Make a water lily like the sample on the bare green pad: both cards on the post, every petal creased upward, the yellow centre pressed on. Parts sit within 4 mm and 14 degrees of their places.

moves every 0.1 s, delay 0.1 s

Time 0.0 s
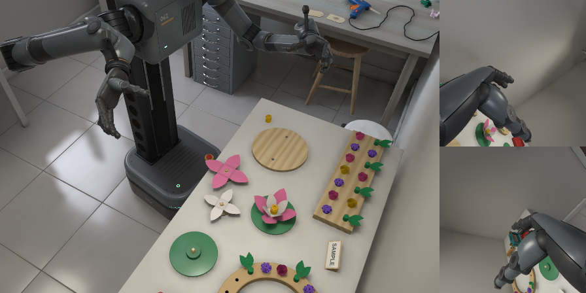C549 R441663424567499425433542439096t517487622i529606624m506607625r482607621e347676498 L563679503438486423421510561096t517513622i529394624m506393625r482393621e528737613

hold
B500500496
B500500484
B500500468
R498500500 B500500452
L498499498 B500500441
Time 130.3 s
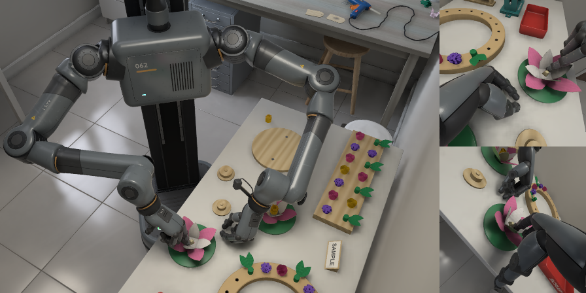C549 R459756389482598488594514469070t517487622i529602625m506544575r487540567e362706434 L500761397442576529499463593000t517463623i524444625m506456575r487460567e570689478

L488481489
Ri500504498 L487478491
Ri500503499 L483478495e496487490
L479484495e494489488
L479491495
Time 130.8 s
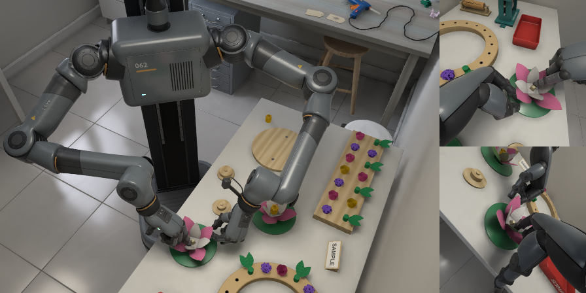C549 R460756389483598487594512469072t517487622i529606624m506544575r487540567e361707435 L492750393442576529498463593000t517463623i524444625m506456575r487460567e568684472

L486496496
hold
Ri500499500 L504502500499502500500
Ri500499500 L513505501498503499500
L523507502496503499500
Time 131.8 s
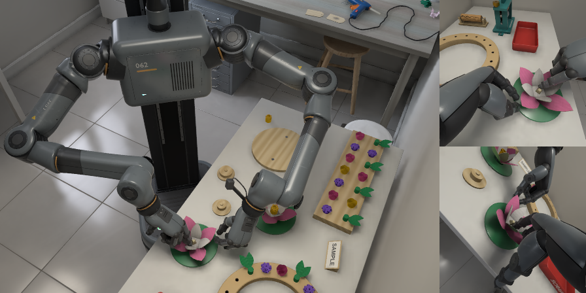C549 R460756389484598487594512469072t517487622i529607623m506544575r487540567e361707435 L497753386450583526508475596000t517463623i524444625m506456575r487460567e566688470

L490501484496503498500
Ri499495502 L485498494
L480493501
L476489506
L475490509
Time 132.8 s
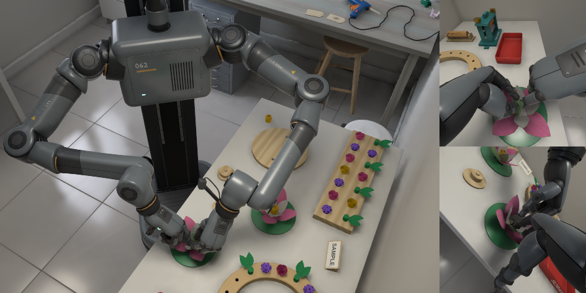C549 R460756389484598487594511469072t517487622i529606623m506544575r487540567e361707435 L481750384453585523510480597000t515463623i524444625m506456575r487460567e561685463

Ri499493502
Ri499492502 L499502501t504501501
Ri499490503 L508502500t504502501
R499503500i499489503 L518502497t504502501
R498497500i499488503 L530502495t501501501
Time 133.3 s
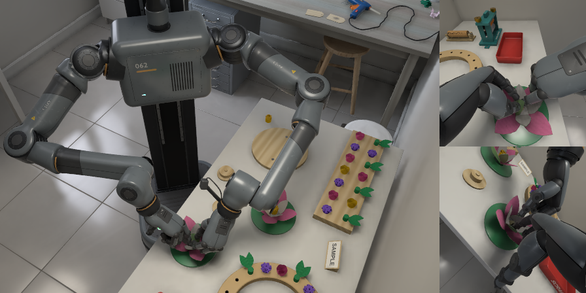C549 R460756390484598487595511469071t517487622i529604624m506544575r487540567e361707435 L484750384453585523511479597000t518464624i524444625m506456575r487460567e562685465

R498488500i499487503 L534499495t499500500
R499479500500500502500i499491502 L525490496
R500475501i500504500 L512481497
R499483501i501511498 L504485499
Ri501511497 Lt499500500
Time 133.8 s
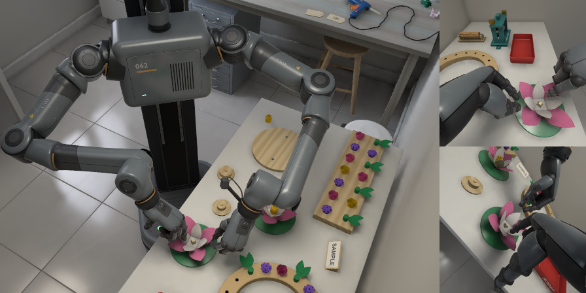C549 R459747390482598488594514469068t517487622i528599626m506544575r487540567e361703433 L495745382453585523511480597000t518464624i524444625m506456575r487460567e566684469

hold
hold
hold
hold
hold
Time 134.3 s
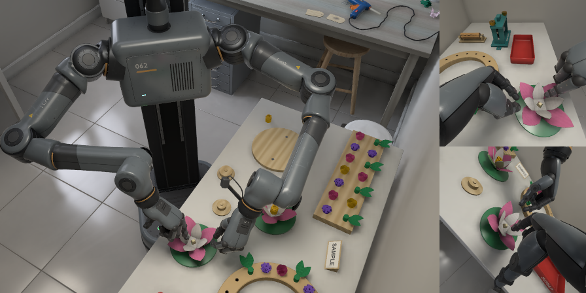C549 R459747390482598488594514469070t517487622i529602625m506544575r487540567e361703433 L495745382453585523511479597000t517464624i524444625m506456575r487460567e566684469

hold
hold
hold
R500500500
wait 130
R500498500t500503501i500501500 L501498500
R501488501t500513502i500496500 L504489500t500505500i500495500
R506479505500501499500t500518502i499490500e502490495 L510479501499499500500t500511500i501489500
R519481515501505498500i499488500 L524473504498496500500t500516500i501484500
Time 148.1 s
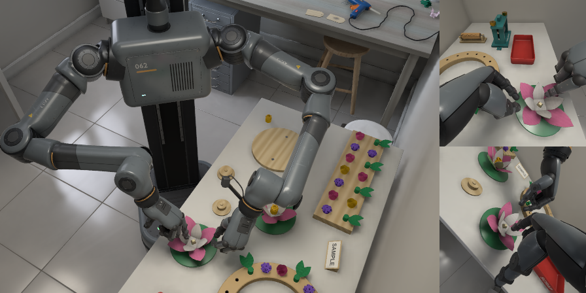C549 R460744390482598488594513469060t517495624i528599625m506544575r487540567e362700432 L496742382453585523510479597001t517466624i525441625m506456575r487460567e567682471

R532489526502508497500t500510500i499489500 L538472507497494499500t500513500i501487500
R540494532501510496500t500511500i499489500 L545474508496493499500
R542496533501510495500t500511500i499489500 L547475508496493500500
R541497533502510495500t500504500i499491500 L548479508497493500500
R540497533502510495500t500501500 L549482508497492499500
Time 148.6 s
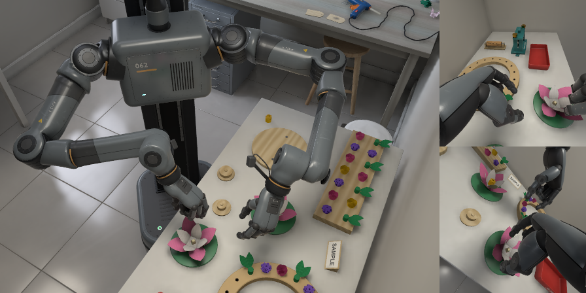C549 R478739405487599493589508454032t517514624i527580625m506544575r487540567e376707427 L518727386452587511498486599023t517481624i526426625m506456575r487460567e576674488

R540497533502510495500t500500499i500497500 L550485508496492499500
R541498533502510495500t500501500 L552487508496492499500e506486530
R541499532501510495500t500499500i500499500 L552491509496492499500
R539500531501510496500t500504500i500495499m500500499r500500499e542508501 L551493508496492499500
R532501526502508496500t500502500i500500499m500499500r500501500e535504502 L546495508496492499500
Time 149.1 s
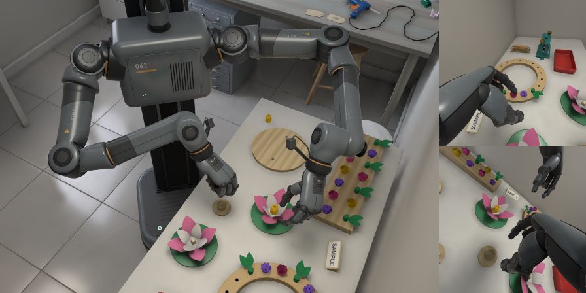C549 R501738423495600498579502438030t517514624i526576625m506544575r487540567e399714426 L546720391453588497483494598023t517481624i526426625m506456575r487460567e579667504

R526502521501507496500t500502500i500501500 L540496506496493499500e503510520
R523504520501506497500 L534496505497495499500e503521515
R526506522501506497500 L531498505498495499500e503522514
R528508522501507497500m500501500r500499500e529506511 L523497504498496500500e501517509
R525507520501506497500e526507511 L513499503e500509505
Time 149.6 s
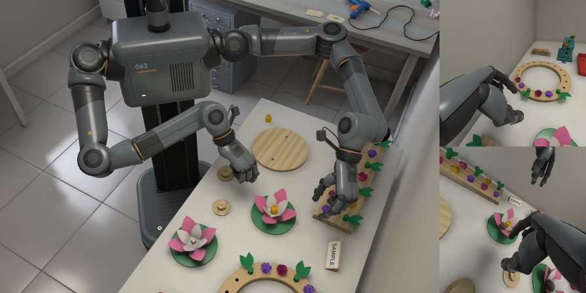C549 R516739436501600500569499428027t517516624i526576625m506543575r487541567e415716430 L566718393455588487471500596023t517481624i526426625m506456575r487460567e580675512

R516506515501504498500e518506507
R507502506500502498500
hold
hold
hold
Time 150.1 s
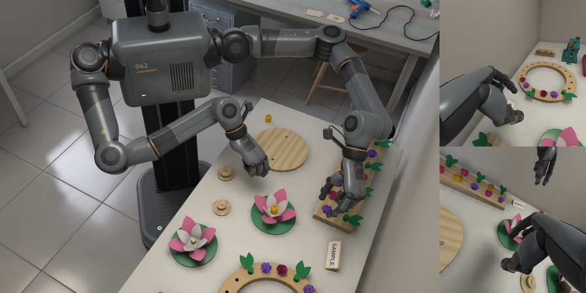C549 R522742441504600501565498424027t517516624i526576625m506544575r487540567e420717432 L568718394455588486471500596023t517481624i526426625m506456575r487460567e580676512

B499500502
B495500511
B490500525
R500499503 B484499541
R501499504 L502498504 B478499554
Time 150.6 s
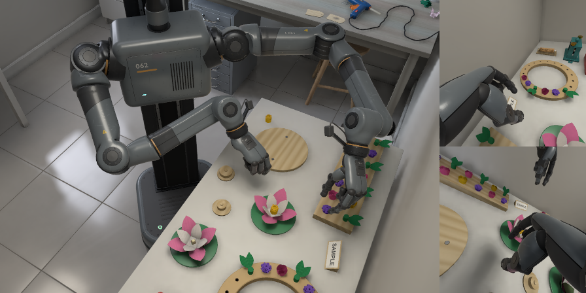C549 R525742447504600502569498428027t517516624i526576625m506544575r487540567e425717434 L573718402456588484466500594023t517481624i526426625m506456575r487460567e579676525

L502499504500499500500 B474498563
R500499502 L500499503 B471498568
B470498571
B470498571
L499499500 B471498569
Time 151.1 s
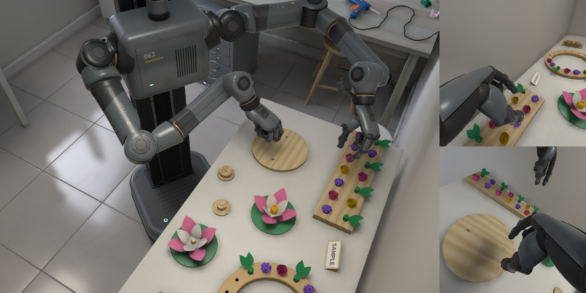C549 R537742484504600502585498447027t517516624i526576625m506544575r487540567e444717446 L595718452461588473443500582023t517481624i526426625m506456575r487460567e569675574

B473498563
B476499554
L499500498 B481499542
B487499529
L500501496 B493500516
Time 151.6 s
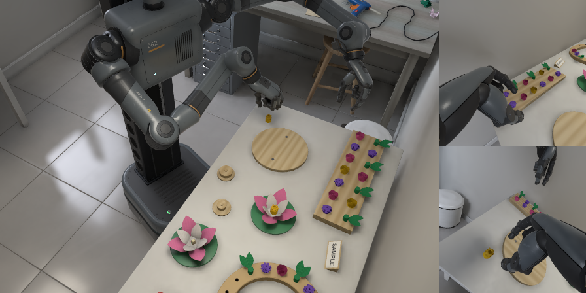C549 R539742516503600502594498466027t517516624i526576625m506544575r487540567e455717458 L602717497468588465427500568023t517481624i526426625m506456575r487460567e553675607

R501501497 L500501496
hold
R500500498
hold
hold
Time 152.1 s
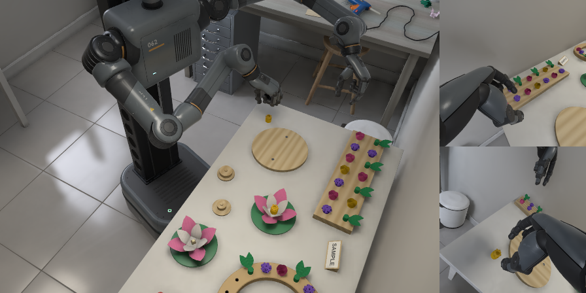C549 R539742517503600503595498468027t517516624i526576625m506544575r487540567e455717458 L602718499468588465426500567023t517481624i526426625m506456575r487460567e553676608

hold
hold
hold
R502509499
R504518499
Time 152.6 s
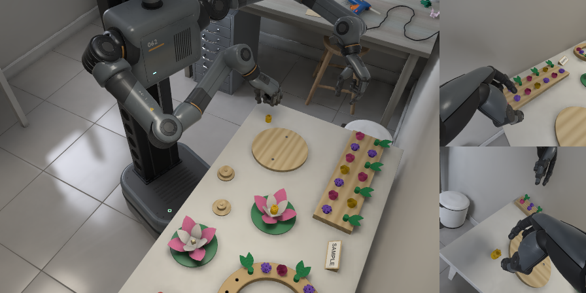C549 R539742517503600503595498468027t517516624i526576625m506544575r487540567e454718458 L602718500469588465426500567023t517481624i526426625m506456575r487460567e552676608

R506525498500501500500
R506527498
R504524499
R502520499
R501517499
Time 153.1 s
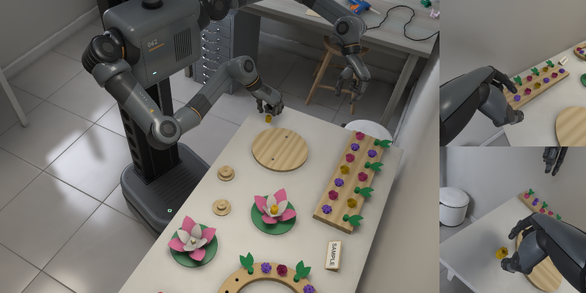C549 R542755517503600503594498467027t517516624i526576625m506544575r487540567e452721460 L602718500469588465426500567023t517481624i526426625m506456575r487460567e552676608

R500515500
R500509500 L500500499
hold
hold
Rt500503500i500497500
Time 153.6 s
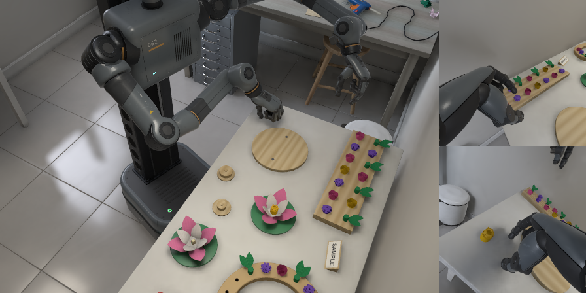C549 R542760516503600503594498467027t517516624i526576625m506544575r487540567e452722460 L602718500469588465426500567023t517481624i526426625m506456575r487460567e553676608

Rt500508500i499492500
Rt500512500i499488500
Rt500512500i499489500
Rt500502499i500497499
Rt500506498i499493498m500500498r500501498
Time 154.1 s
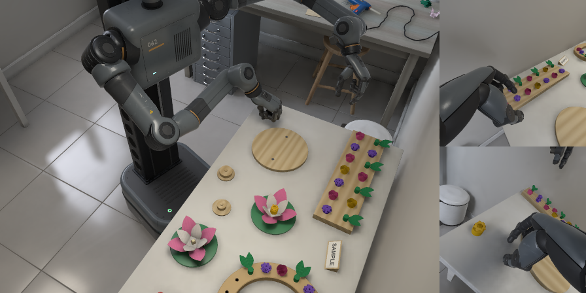C549 R542760516503600503594498467009t517528624i525564625m506544575r487540567e451722460 L602718500469588465426500567023t517481624i526426625m506456575r487460567e553676608

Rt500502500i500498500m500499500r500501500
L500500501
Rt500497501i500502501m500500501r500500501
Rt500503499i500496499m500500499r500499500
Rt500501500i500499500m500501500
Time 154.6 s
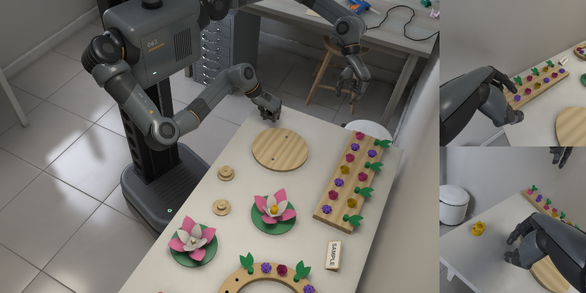C549 R542760516503600503594498467007t517529624i525562625m506544575r487541567e451722460 L602718500469588465426500567023t517481624i526426625m506456575r487460567e552676608

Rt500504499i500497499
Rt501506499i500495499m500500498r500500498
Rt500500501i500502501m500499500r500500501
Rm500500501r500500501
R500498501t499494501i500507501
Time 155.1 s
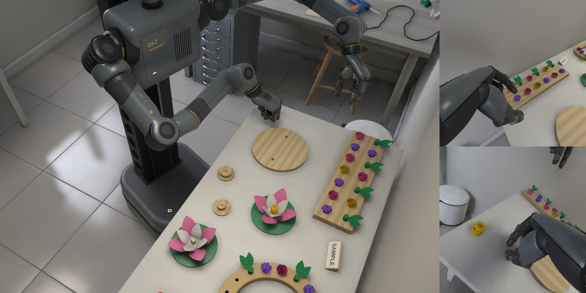C549 R542760516503600503594498467001t517534623i525559625m506544574r487540566e451722460 L602718500469588465426500567023t517481624i526426625m506456575r487460567e552676608

R502491504t500490500i501510500e506495501
R504484509t500486500i501513500e511492503
R507485516500498501500t500488500i501512500
R510489523500496501500
R512494526500496500500
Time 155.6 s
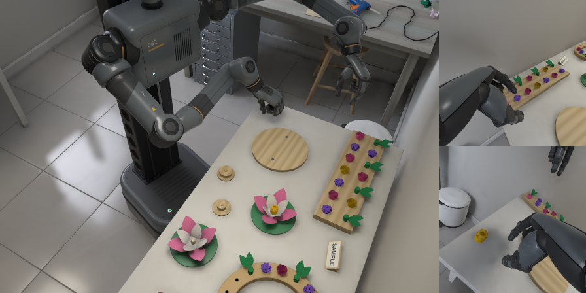C549 R544755522502600503595499469024t517519624i526574625m506544575r487540567e457719464 L602718500469588465426500567023t517481624i526426625m506456575r487460567e552676608

R512498526500495500500e517489513
R510500523500495500500e517482507
R508500518501496500500e515481504
R504500510e508489502 L499500499
hold
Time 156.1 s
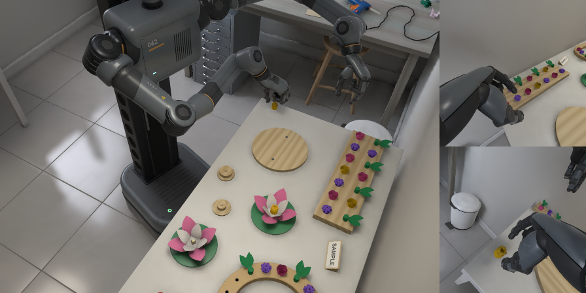C549 R550754534501600503597499476027t517517624i526576625m506544575r487540567e465712469 L602718500469588465426500567023t517481624i526426625m506456575r487460567e552676608

hold
hold
R499506500500499499500e501495496
R499512499e502490493
R499514499e504488494
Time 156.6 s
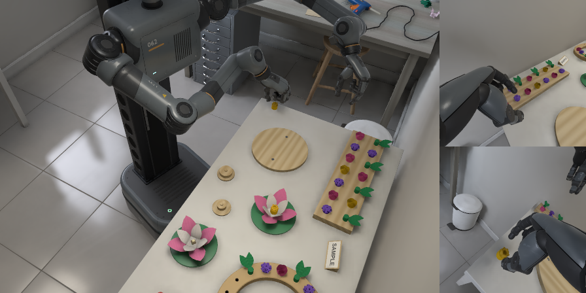C549 R549756534502600504597499477027t517517624i526576625m506544575r487540567e466710467 L602718500469588465426500567023t517481624i526426625m506456575r487460567e553676608

R500513500e505489497
R500508500e503493498
L500499501
hold
Rt500504500i500497500
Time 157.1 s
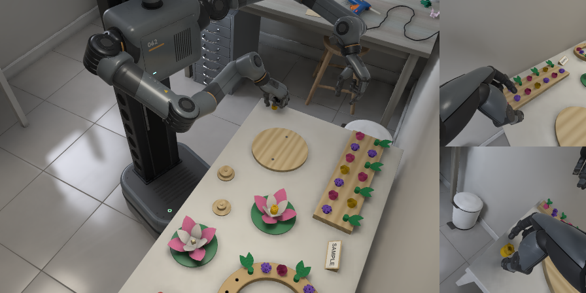C549 R549760534502600504597499477027t517517624i526576625m506544575r487540567e467707466 L602718500469588465426500567023t517481624i526426625m506456575r487460567e552676608

Rt500510500i499491500
Rt500513500i499488500
Rt500508500
Rt501504499i500495499m500500499r500500499
Rt501508498i500493498m500500497r500500497
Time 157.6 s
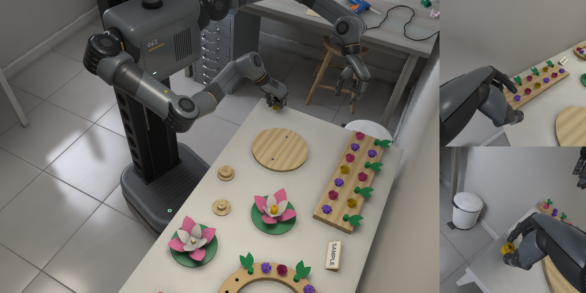C549 R549760534502600504597499477010t517528624i525565625m506544575r487540567e467707466 L602718500469588465426500567023t517481624i526426625m506456575r487460567e552676608

Rt501510497i499491497
Rm500500497r500500497
Rt501509498i499491497m500500497r500500497
Rm500500497r500500497
Rm500500497r500500497
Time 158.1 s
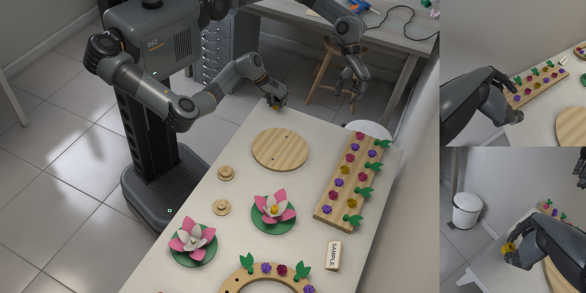C549 R549760534502600504597499477008t516530623i525564624m506544571r487540562e467707466 L602718500469588465426500567023t517481624i526426625m506456575r487460567e552676608

R500498500m500500497r500500497
R500488500
R500475499m500500497r500501498
R498464493500501500500
R495459484500503500500m500500497r500501499e499485486
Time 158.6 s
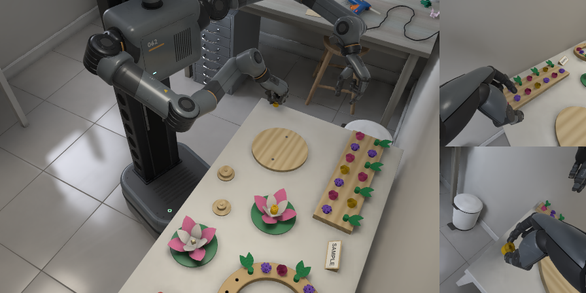C549 R549753533502600504597498477008t516530623i525564624m506544566r487541558e467704464 L602718500469588465426500567023t517481624i526426625m506456575r487460567e552676608

R489468470500506500500e491489477 L499500499
R482482458500509500500m500501498r500501499e481496470
R479491452500510500500
R478495450500511500500 L500499499
R478497451499511501500
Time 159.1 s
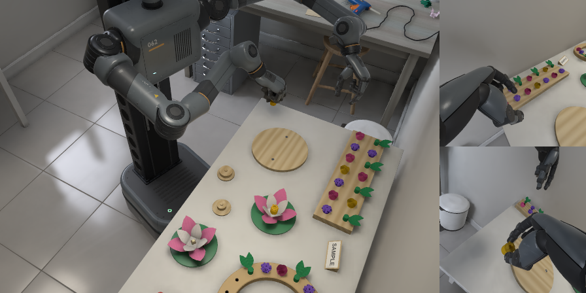C549 R542740513504600504593498463008t516530623i525564624m506545563r487542557e457702449 L602718500469588465426500567023t517481624i526426625m506456575r487460567e553676608

R478497451499510501500e470498474
R479496451500510501500e468497475 L500500501
R479496451500511500500e467498478
R478496452500511500500e465498480
R477496452500510501500e464497482
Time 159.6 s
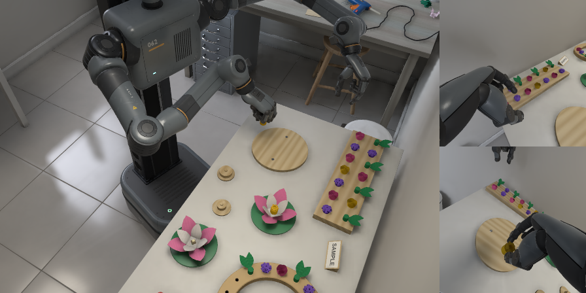C549 R530738487504600503584498445009t516530623i525564624m506545563r487542557e439701436 L602718500469588465426500567023t517481624i526426625m506456575r487460567e552676608

R477496452499510501500e464496484
R478496452499511500500e465494487
R477496452500511500500e464493489
R476496452500510501500t503510498r500501499e464492491
R476496452500510501500e464492493
